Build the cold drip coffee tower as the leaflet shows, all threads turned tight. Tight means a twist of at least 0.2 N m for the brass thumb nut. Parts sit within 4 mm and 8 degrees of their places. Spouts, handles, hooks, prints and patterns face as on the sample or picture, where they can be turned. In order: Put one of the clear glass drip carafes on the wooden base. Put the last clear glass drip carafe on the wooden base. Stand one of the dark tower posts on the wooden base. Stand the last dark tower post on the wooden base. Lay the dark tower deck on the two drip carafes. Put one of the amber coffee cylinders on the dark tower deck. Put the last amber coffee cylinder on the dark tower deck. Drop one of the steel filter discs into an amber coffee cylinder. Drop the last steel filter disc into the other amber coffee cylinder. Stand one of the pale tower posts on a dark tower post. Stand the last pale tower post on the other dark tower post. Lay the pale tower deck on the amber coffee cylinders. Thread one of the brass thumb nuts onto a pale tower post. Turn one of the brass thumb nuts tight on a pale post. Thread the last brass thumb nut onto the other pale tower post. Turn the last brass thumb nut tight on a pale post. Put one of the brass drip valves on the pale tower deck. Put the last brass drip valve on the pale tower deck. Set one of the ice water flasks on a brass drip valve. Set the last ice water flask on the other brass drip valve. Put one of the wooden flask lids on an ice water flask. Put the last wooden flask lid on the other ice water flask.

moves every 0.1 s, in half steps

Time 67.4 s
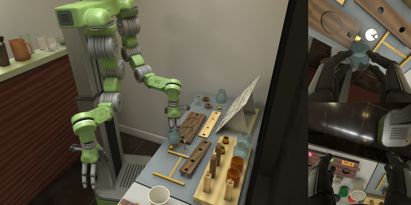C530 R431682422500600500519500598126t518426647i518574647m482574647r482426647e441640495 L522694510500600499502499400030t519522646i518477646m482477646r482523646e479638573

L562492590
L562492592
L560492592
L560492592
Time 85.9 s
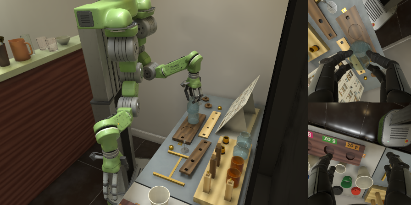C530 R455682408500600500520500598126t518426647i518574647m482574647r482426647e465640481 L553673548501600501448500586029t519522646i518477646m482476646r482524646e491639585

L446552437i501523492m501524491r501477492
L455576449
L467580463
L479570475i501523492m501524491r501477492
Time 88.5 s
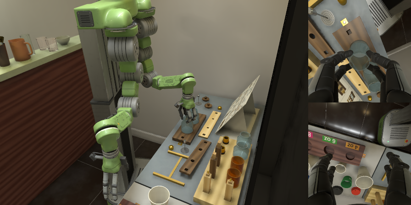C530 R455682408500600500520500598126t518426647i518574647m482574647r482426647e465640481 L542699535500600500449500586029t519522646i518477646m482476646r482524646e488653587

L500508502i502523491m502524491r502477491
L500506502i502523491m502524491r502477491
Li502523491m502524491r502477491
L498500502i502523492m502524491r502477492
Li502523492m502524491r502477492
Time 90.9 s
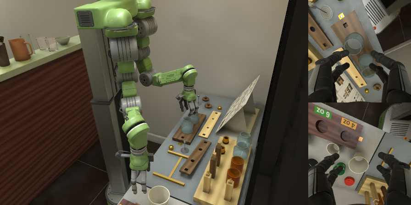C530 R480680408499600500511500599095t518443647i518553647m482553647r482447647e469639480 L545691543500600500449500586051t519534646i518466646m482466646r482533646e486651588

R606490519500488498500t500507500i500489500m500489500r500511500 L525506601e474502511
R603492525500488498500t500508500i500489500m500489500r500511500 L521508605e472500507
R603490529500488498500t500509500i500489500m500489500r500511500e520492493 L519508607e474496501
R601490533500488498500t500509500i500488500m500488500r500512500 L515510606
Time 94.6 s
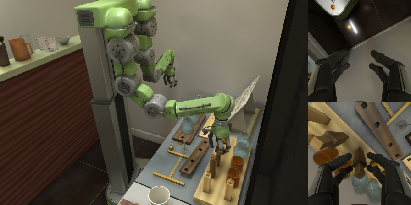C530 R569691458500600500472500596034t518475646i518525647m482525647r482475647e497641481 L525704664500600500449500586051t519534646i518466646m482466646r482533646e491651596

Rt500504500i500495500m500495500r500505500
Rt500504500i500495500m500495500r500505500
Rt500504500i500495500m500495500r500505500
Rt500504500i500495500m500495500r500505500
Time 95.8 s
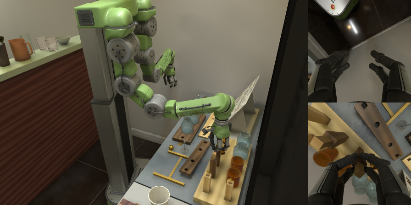C530 R569691458500600500472500596003t518490647i518509648m482509648r482490648e497641481 L525704664500600500449500586051t519534646i518466646m482466646r482533646e491651596

Rt500507496i500488494m500488494r500513494
Rt500512494i500482490m500481490r500521490
Rt500512494r500520490
hold
Rr500518491
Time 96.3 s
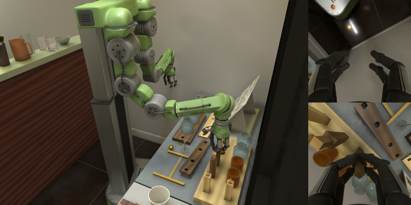C530 R569691458500600500472500596000t519492646i518507646m482508646r482493647e497641481 L525704664500600500449500586051t519534646i518466646m482466646r482533646e491651596

hold
hold
R498484500 L498498498
R498460500 L498494498
R498450506 L498494500
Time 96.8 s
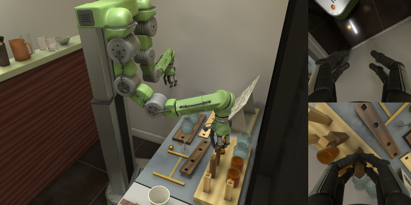C530 R569685458500600500472500596000t519492646i518507646m482508646r482493647e497640481 L525704664500600500449500586051t519534646i518466646m482466646r482533646e491651596

R498454518
R495466546t499512494i500481490m500480489r500520489
R496474574t499513494i500479489m500478488r500523488
R494480594t499515493i500477487m500476487r500525486
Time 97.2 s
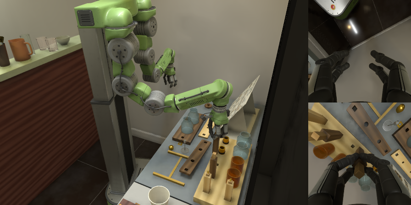C530 R569679470500600500472500596000t519492646i518507646m482507646r482493646e497638484 L525704664500600500449500586051t519534646i518466646m482466646r482533646e491651596

R493480606
R493480608
R493482608502502500500
R493482606
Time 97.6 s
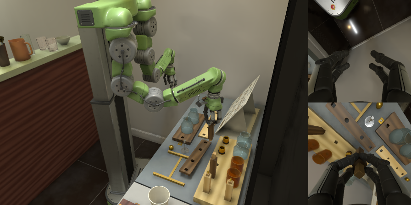C530 R568675494500600499473501596000t519493646i518507646m482507646r482493646e495638491 L525704664500600500449500586051t519534646i518466646m482466646r482533646e491651596

R493480606
R493480608
R493480608
R493480606
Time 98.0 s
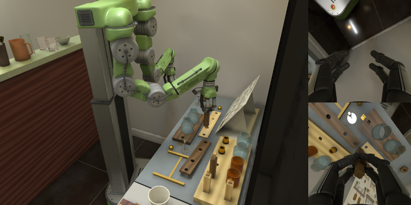C530 R567671518500600499473501596000t519493646i518507646m482507646r482493646e497636498 L525704664500600500449500586051t519534646i518466646m482466646r482533646e491651596

R495480606
R493480606
R493480606
R493482606
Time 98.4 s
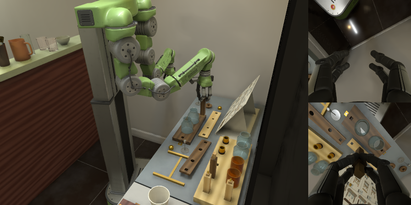C530 R566667541500600499473501596000t519493646i518507646m482507646r482493646e501632508 L525704664500600500449500586051t519534646i518466646m482466646r482533646e491651596

R493480606502502500500
R493490604
R494504598
R494530588
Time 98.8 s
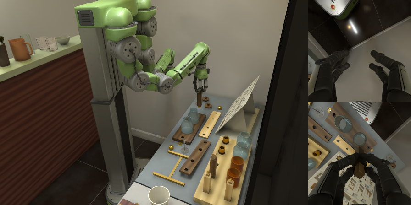C530 R565667564500600499474501597000t519493646i518507646m482507646r482493646e506630520 L525704665500600500449500586051t519534646i518466646m482466646r482533646e491651596

R494560574
R495574554
R497572536
R498558518
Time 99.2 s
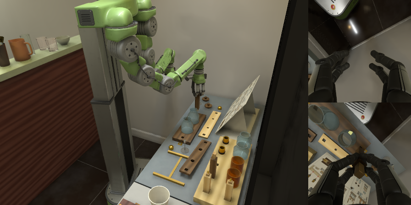C530 R564682575499600499474501597000t519493646i518507646m482507646r482493646e507634526 L525704665500600500449500586051t519534646i518466646m482466646r482533646e491651596

R498538504
R500520498
Rt499512494i501480489m501479489r501521488
Rt499509496i501483492m501483492r501518491
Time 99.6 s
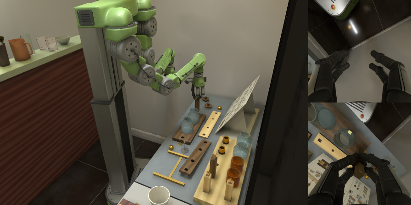C530 R564686576500600500474500597000t519493646i518507646m482507646r482493646e507636526 L525704664500600500449500586051t519534646i518466646m482466646r482533646e491651596

Ri501483492m501483492r501518491
Ri501483492m501483492r501518491
R498502496t499510495i501483491m501482491r501518491
R498506496
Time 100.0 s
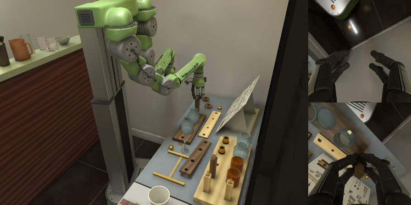C530 R564686575500600500474500597000t519492646i518507646m482508646r482493646e507636525 L525704665500600500449500586051t519534646i518466646m482466646r482533646e491651596

R498508498
R498508498
R498510498
R498510498
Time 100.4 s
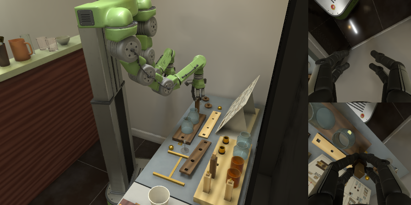C530 R564689575500600500474500597000t519492646i518507646m482508646r482493646e506636525 L525704664500600500449500586051t519534646i518466646m482466646r482533646e491651596

R498508498
R498508498
R498508498
R498508498t499511495i501482491m501481491r501519490
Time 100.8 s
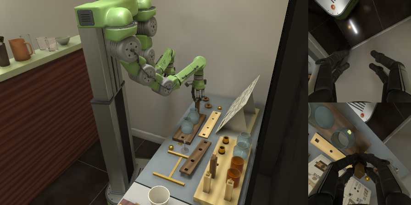C530 R565690575500600500474500597000t519492646i518507646m482508646r482493646e506636525 L525704664500600500449500586051t519534646i518466646m482466646r482533646e491651596

R498512498t499512494i501480490m501479489r501521489
R496514498498500500500t499514493i501478488m501477487r501523487
R496516498i501477487m501476486r501524486
R496518498t499514493i501477487m501476487r501524486
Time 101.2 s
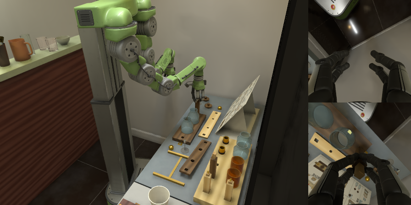C530 R565692576500600500474500597000t519493646i518506646m482507646r482493646e507636525 L525704664500600500449500586051t519534646i518466646m482466646r482533646e491651596

R498518496i501478488m501477488r501524487
R496518496498500502500
hold
hold
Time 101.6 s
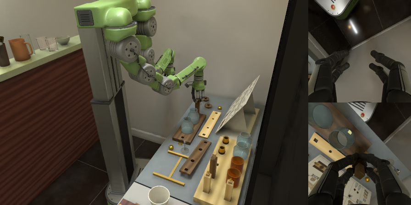C530 R565692576500600499474501597000t519493646i518506646m482507646r482493646e507636526 L525704664500600500449500586051t519534646i518466646m482466646r482533646e491651596

R496514494i501478488m501477487r501524487
Rt499515492i501476486m501474485r501526485
R494516492t499521488i501468479m501467478r501533478
R492520492t499522487i501467478m501466477r501534477
R492522492i501467478m501466477r501534476
R492524492i501467478m501466478r501534477
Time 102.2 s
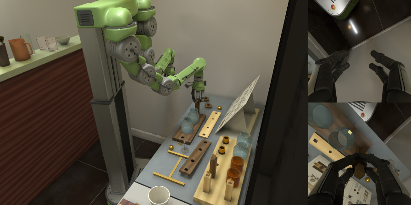C530 R565693576500600499474501597000t519493645i518506645m482507646r482493646e507636526 L525704664500600500449500586051t519534646i518466646m482466646r482533646e491651596

R492524492
R492524492
hold
hold
R494510496t500514493i500479488m500478488r500522488
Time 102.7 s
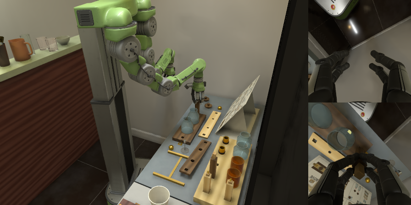C530 R565694575501600500474500597000t519493645i518506645m482507646r482493646e506637525 L525704664500600500449500586051t519534646i518466646m482466646r482533646e491651596

R496502498t500502499i500496499m500496499r500504499
R496500498t500499500i500501500m500501500r500499500
R496500498t500499500i500501500m500501500r500499500
Rt500499499i500501499m500501499r500499499
Rt499498500i500502500m500502500r500498500
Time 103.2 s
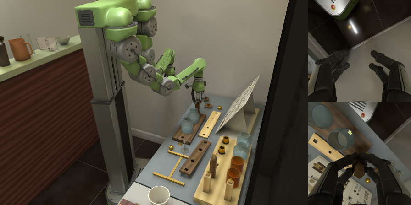C530 R565694575500600499474501597002t520491646i518509646m482509646r482491646e506637526 L525704664500600500449500586051t519534646i518466646m482466646r482533646e491651596

Rt499492500i500509500m500508500r500491500
Rt499488500i500513500m500512500r500488500
Rt500491501i500510501r500489500
Rt500498501i500503501m500503501r500497501
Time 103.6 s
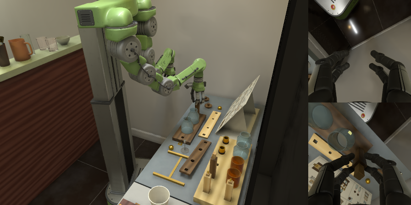C530 R564694575499600499474501597023t519480646i518519646m482519646r482480646e506637526 L525704664500600500449500586051t519534646i518466646m482466646r482533646e491651596

R498482498t500496501i500505501m500505501r500496501
R498456498t500494500i500506500m500506500r500495500
R498440492m500506500
R498436482
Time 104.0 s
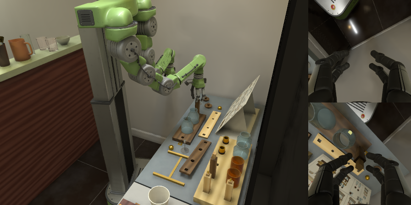C530 R564688575500600499474501597032t519476647i518524647m482524647r482476647e507636525 L525704665500600500449500586051t519534646i518466646m482466646r482533646e491651596

R495448458
R496462428
R494478404
R495488394500498500500
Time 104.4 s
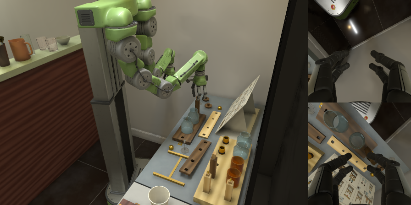C530 R564678564500600499474501597036t519474646i518526647m482526647r482474647e504638518 L525704665500600500449500586051t519534646i518466646m482466646r482533646e491651596

R495494390e471506443 Le500502502
R493496390
R493496392
R495496390
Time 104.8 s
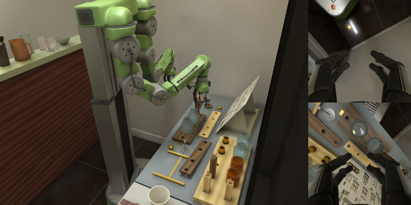C530 R563676538500600500473500596036t519474646i518526647m482526647r482474647e497640506 L525704664500600500449500586051t519534646i518466646m482466646r482533646e491651596

R495496390
R495496390
R493496390
R493496388498498500500
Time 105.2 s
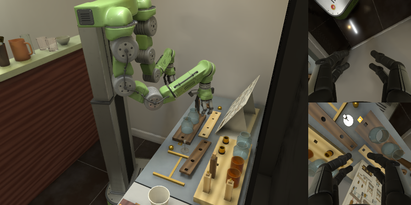C530 R562675518500600500473500596036t519474646i518526647m482526647r482474647e492640497 L525704664500600500449500586051t519534646i518466646m482466646r482533646e491651596

R495496390
R495496390
R493496390
R493496390
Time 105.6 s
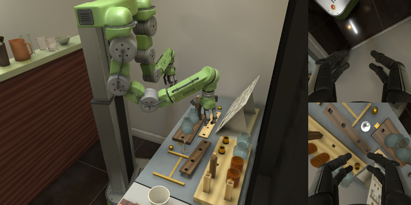C530 R561674494500600500472500596036t519474646i518526647m482526647r482474647e489638491 L525704664500600500449500586051t519534646i518466646m482466646r482533646e491651596

R495496392
R495494392500498500500
R495494392
R493494390
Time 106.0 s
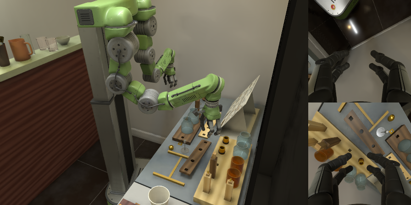C530 R560673468500600501471499596036t519474646i518526647m482526647r482474647e490636485 L525704664500600500449500586051t519534646i518466646m482466646r482533646e491651596

R495494392
R495496394
R494500410
R494504430
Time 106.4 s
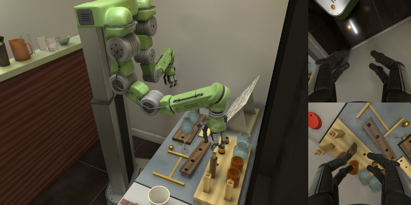C530 R559673445500600501471499596036t519474646i518526647m482526647r482474647e494634478 L525704664500600500449500586051t519534646i518466646m482466646r482533646e491651596

R495524460
R498546484
R498562496
R498566500 L498500500
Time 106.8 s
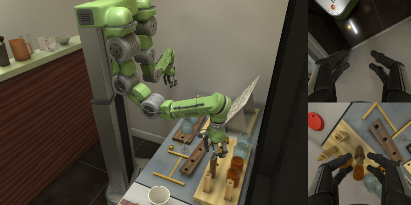C530 R559682440500600501471499596036t519474646i518526647m482526647r482474647e494638476 L525703664500600500449500586051t519534646i518466646m482466646r482533646e491651596

R498554502
R498536502
R498518500
hold
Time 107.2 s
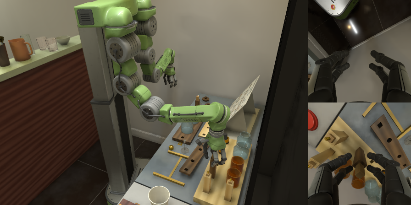C530 R559691440500600500471500596036t519474646i518526647m482526647r482474647e493642477 L525704664500600500449500586051t519534646i518466646m482466646r482533646e491651596

hold
Rt500501500i500499500m500499500r500501500
Rt500505500i500495500m500495500r500505500
hold
